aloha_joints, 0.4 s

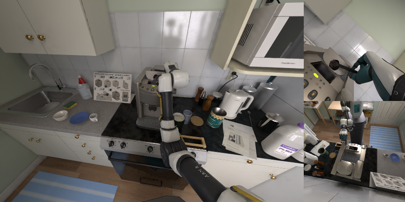R joints 47 -7 100 -12 -63 -5, 672 -220 1328, 72 -15 -68, 69 3 73, 2, tips 18 34 124, 16 57 125, 6 45 63, -10 43 56, -22 42 51. Torso joints 457. Base. Camera 78 -18 1574, 79 -14 -60, -18 -98 0
[0.824, -0.115, 1.739, -0.216, -1.095, -0.086, 0.02, 0.018, 0.034, 0.124, 0.016, 0.057, 0.125, 0.006, 0.045, 0.063, -0.010, 0.043, 0.056, -0.022, 0.042, 0.051, 0.457, 0.000, 0.000, 0.000]

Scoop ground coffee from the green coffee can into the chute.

[0.714, -0.094, 1.805, -0.080, -0.857, -0.353, 0.00, 0.019, 0.052, 0.118, 0.019, 0.039, 0.118, 0.006, 0.045, 0.063, -0.010, 0.043, 0.056, -0.021, 0.042, 0.051, 0.457, 0.000, 0.000, 0.000]
